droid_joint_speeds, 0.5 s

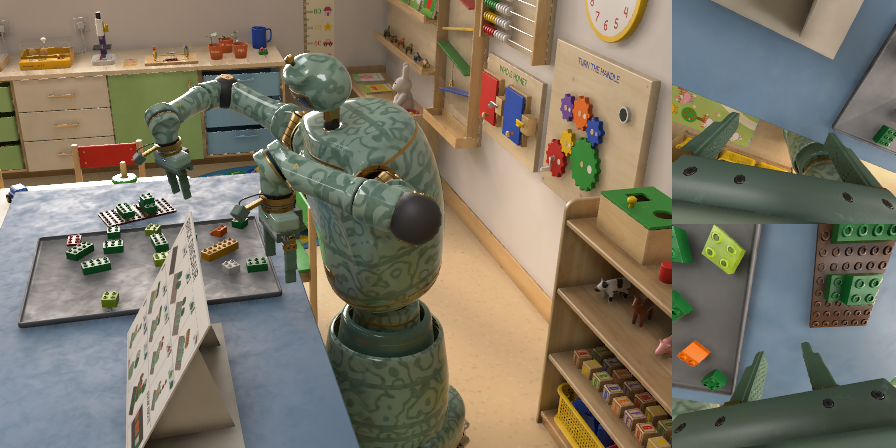R joints 136 67 -113 116 -115 120 -15, 454 -341 78, -16 -6 -99, 35 -94 0, 45. L joints 162 70 -118 131 158 -119 98, 393 300 163, 0 0 -100, 0 -100 0, 110. Torso joints 153. Base. Camera 819 1597 893, -35 -83 -43, -92 39 0

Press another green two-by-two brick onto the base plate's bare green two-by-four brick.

[-0.21, -0.40, 0.17, 0.48, 0.22, 0.05, 0.48, 0.59, 0.00, 0.00, 0.00, 0.00, 0.00, 0.00, 0.00, 0.00, 0.000, 0.000, 0.000, 0.000]
